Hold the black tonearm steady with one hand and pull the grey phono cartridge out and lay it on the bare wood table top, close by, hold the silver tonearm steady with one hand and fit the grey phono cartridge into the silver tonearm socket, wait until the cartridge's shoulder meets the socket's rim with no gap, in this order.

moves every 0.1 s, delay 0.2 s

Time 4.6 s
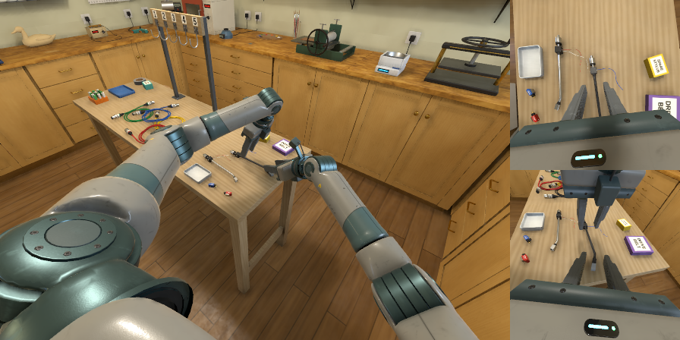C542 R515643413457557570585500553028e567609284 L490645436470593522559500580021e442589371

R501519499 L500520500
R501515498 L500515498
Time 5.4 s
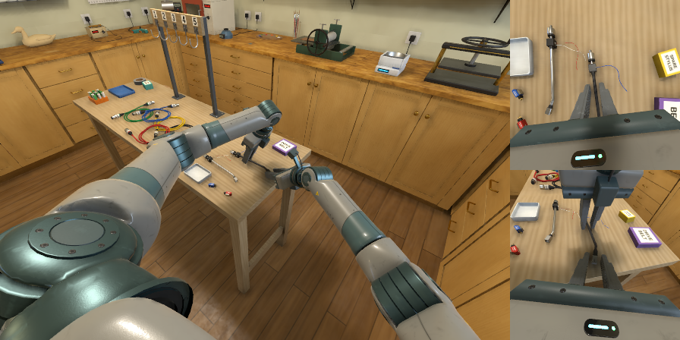C542 R515653414457557570585500552028e567608284 L490654437470593522559500581021e443593370

hold
R500498498500500500472 L500498499500500500479
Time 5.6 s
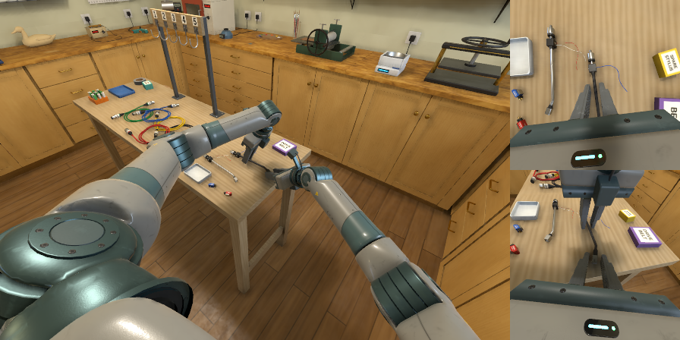C542 R515653414458558570585500552028e567608284 L490654437470593522559500581021e443593370

hold
hold
hold
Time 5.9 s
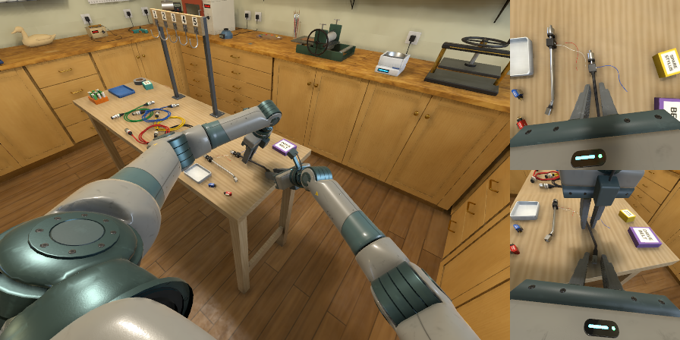C542 R515653414458558570585500552011e567608284 L490654437470593522559500581007e443593370

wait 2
R500498497 L500498499501499500500
R501498495
L500499499
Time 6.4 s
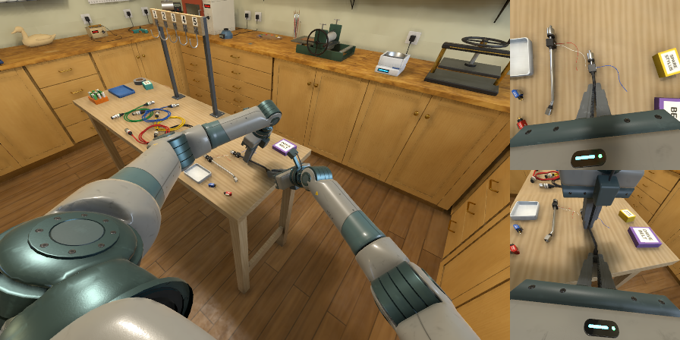C542 R515653414458558570585500552011e567608284 L490654437470593522559500580006e443593370

R502497494 L499499499501498501500
R502497494499500500500
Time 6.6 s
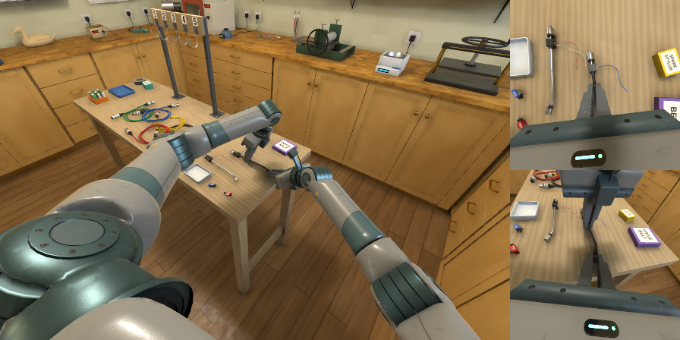C542 R515653414458558570585499552011e568609284 L490654437470593522560500580006e443593370

R503497494 L499499500502497501500
R503498494
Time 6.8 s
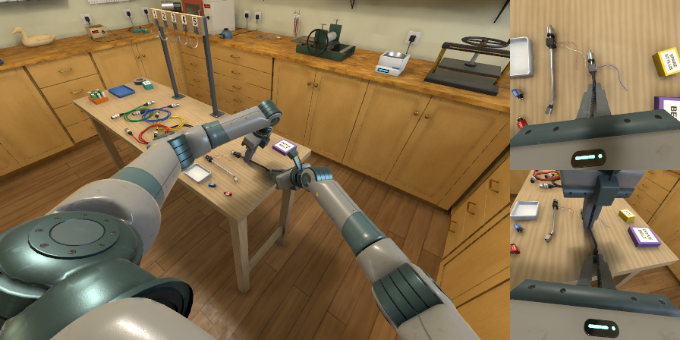C542 R515652413458558570586500552011e568609284 L491654436470593522559500580006e443593370

R503498494 L498500501
R503498493
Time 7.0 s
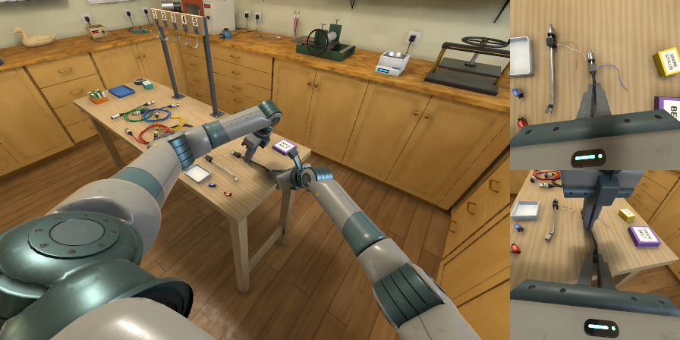C542 R515652413458558570586500552011e568609284 L491654436470593522559500581006e443593370

R503498493
R503498493 L499499500501499500500
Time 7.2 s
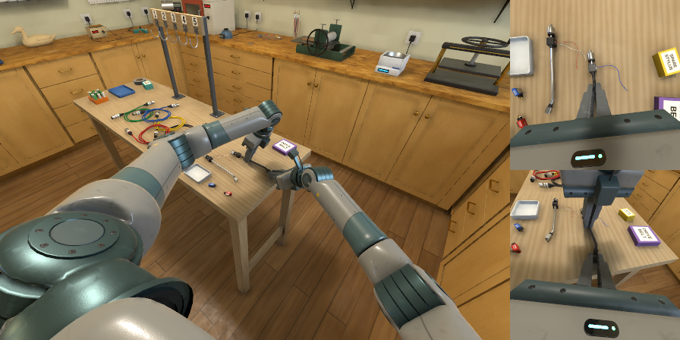C542 R516653412458558570586500552011e569609283 L490654437469592523559500581006e443593370

R502498493 L500499498500500500500
R503498492501499501500 L500499498499501500500
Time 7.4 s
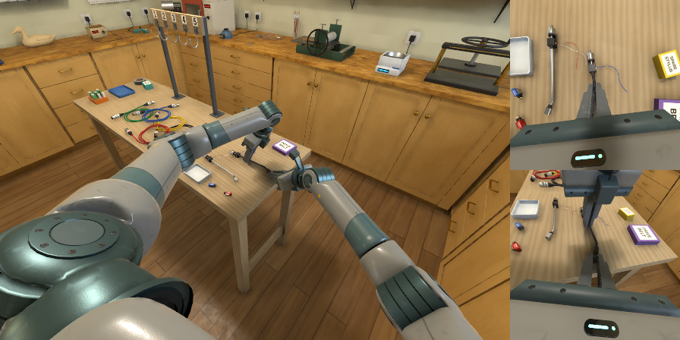C542 R516652412458558570586500552011e570610283 L490654437469592523558499582006e443593370

R504499492 L500498498499502500500
hold
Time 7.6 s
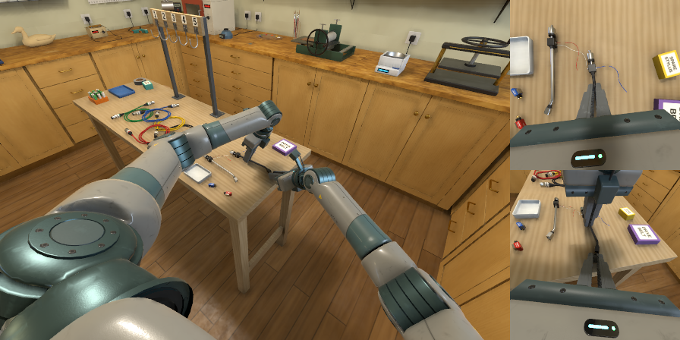C542 R517652411458558570585500552011e571610282 L490654437469592523558499581006e443593370

hold
hold
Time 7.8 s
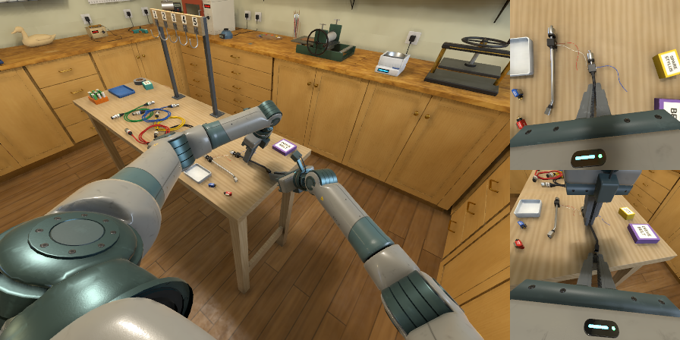C542 R517653410457558570585500552011e572611281 L490654437469592523559500581006e443593370

hold
R500490497 L500499499501501501500
R497482495 L501499499
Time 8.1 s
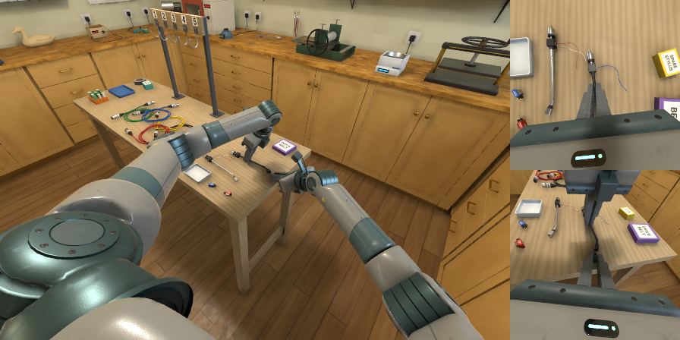C542 R517652410457558570585500552011e572612281 L490654437469592523559500581006e443593370

R485479490 L501499499
R471483486 L501499499501501501515
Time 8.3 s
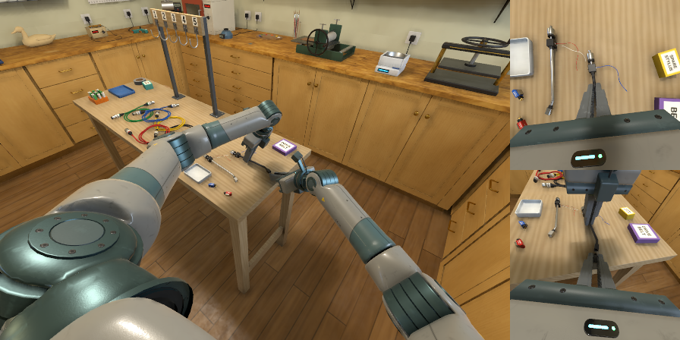C542 R517651409457558570585500552011e573611281 L490654437469592523559500580006e443593370

R464493484
R464501485501499499500
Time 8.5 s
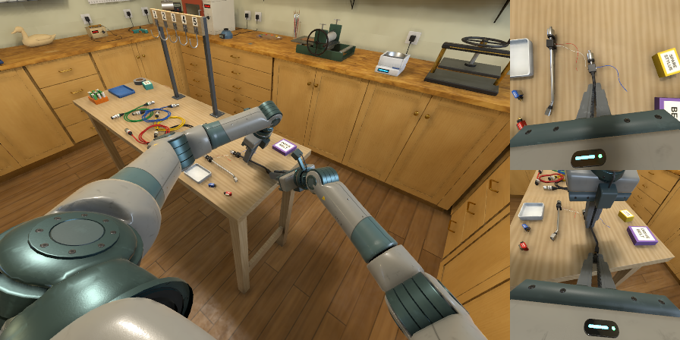C542 R514648408457558570585500552011e573612281 L490654437469592524560500580013e443593370

R475508489
R485512493 L500497499
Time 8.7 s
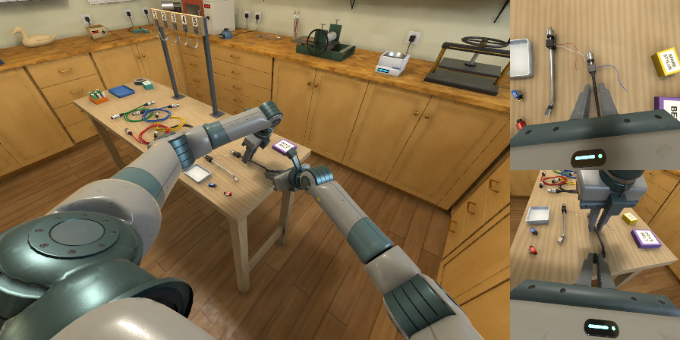C542 R509647406457558570585500552011e571613280 L490654437468592524560500580021e443593370

R494512497500500500500 L500489499
R498512498 L498478498
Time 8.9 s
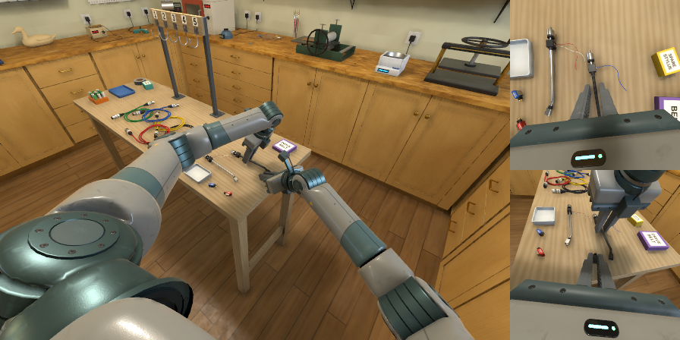C542 R505649404457558570585499553011e570615280 L490654437468592524560500580021e443593370

R500508498 L490467496500501499500
R500504498500500500517 L479463492499502499511
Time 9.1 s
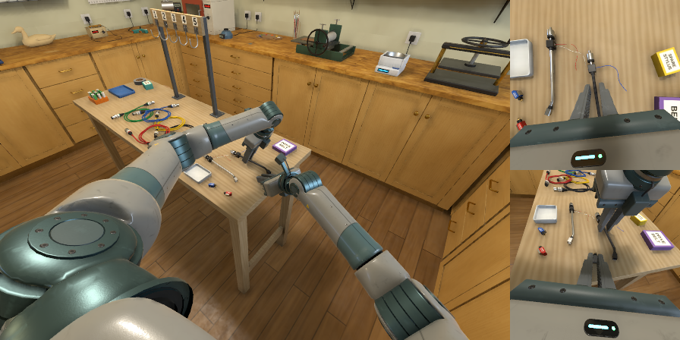C542 R504651404457558570585499553011e569615279 L490653437468592524560500580021e443592370

L461474487499503498500
L447488482498504497514
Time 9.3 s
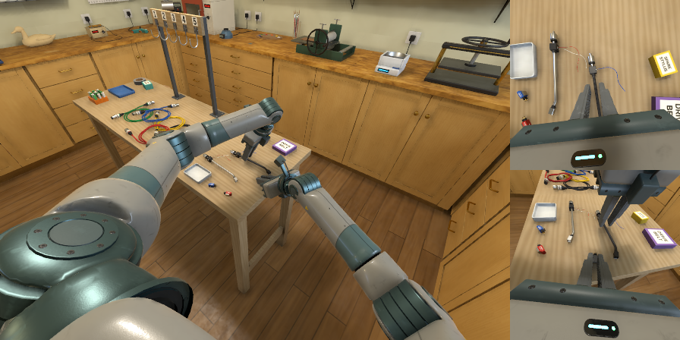C542 R504653404457558570585499553011e568616279 L489648436469592524561500579021e439590370

L438500480497504497500
R500497498500500500508 L439504480497505497503
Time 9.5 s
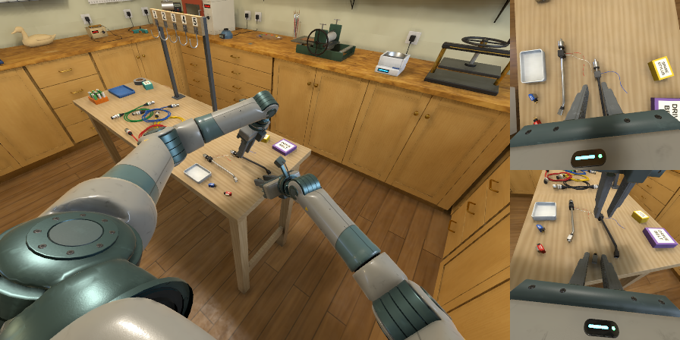C542 R504653404457558570585499553028e568616279 L483643435470592525562499578039e430588369

R500489498 L449504483
R501479499500501500506 L462503486498503499500
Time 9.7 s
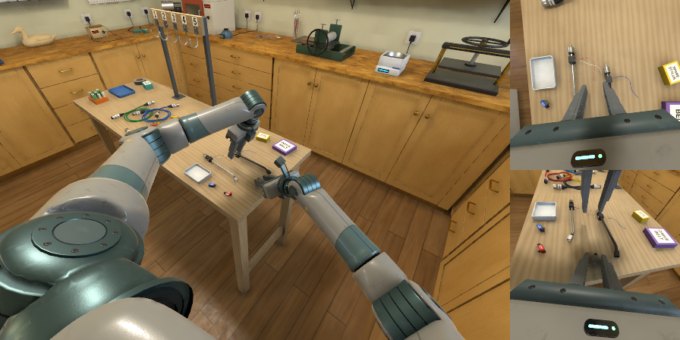C542 R504653404457558569585499553036e569616279 L473644432472593524564499577042e419587366

R501472499 L477501491
R501471499500501501500
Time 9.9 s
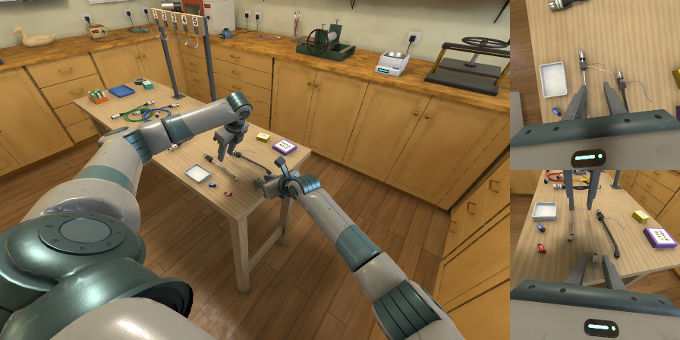C542 R505652404457558569585499553042e569615280 L465645429474594524566499575042e412585363

R500478499
hold
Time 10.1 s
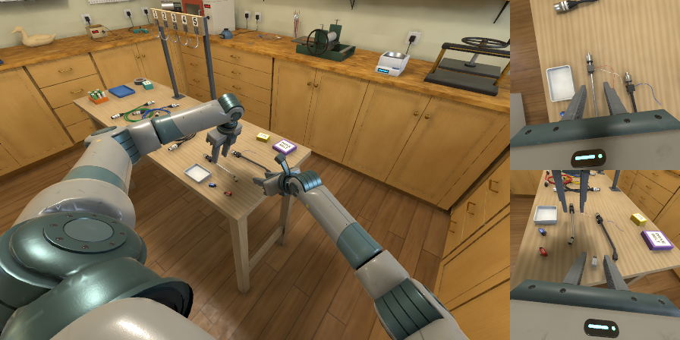C542 R505647404458558570585499552042e570614280 L461645428474594523567500575042e409584363

hold
R499497498501500500500
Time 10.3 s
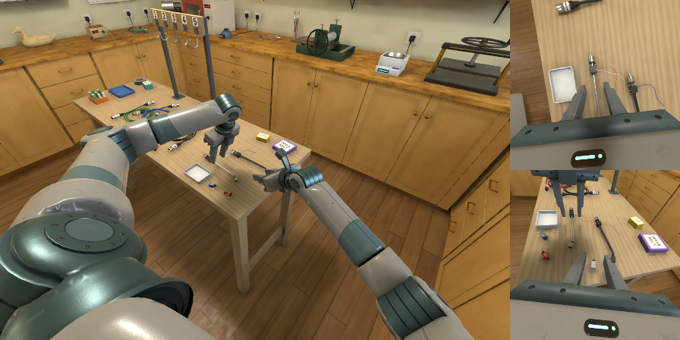C542 R505644404458558570585500552042e571613281 L461645428474594523567500575042e409584362

hold
hold
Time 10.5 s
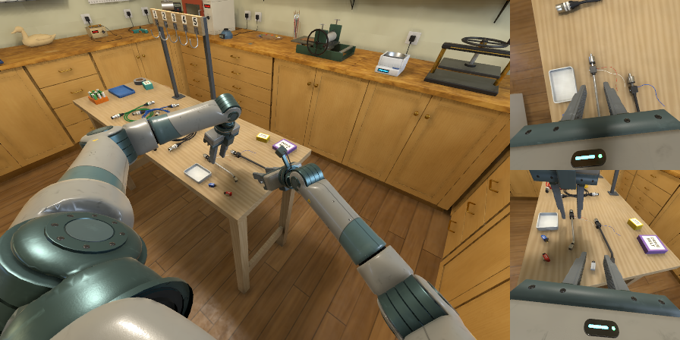C542 R505643404457558570585500552042e571613281 L461645428474594523567500575042e409584362

hold
R500507499500500500491 L500506499500501499485
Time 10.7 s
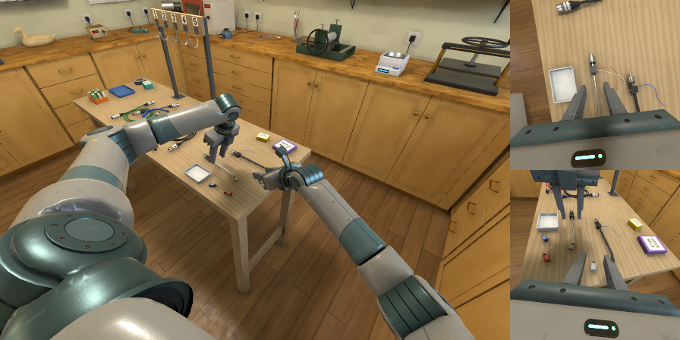C542 R504643404458557570585500552042e571613281 L461645428474594523567500575042e409584362

R501514499500500500486 L500513499500501499479
R501520499 L499518500
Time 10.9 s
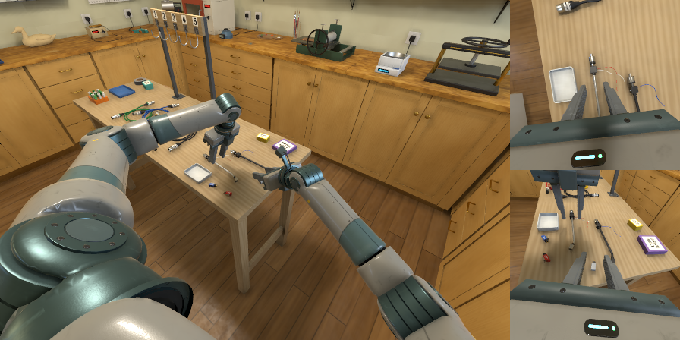C542 R504643404458557570585500552042e571613280 L461645428474594523567500575042e409584362

R500521499 L499519500
R500518499 L500516499
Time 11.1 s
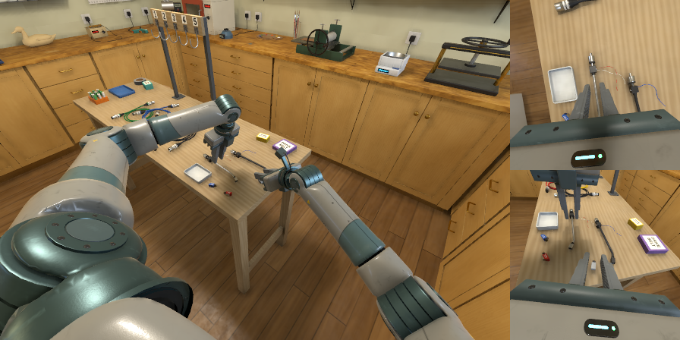C542 R505647404458557570585500552028e570614280 L461649428475594523567500574021e409585362

R500514498 L500513499
R500508498
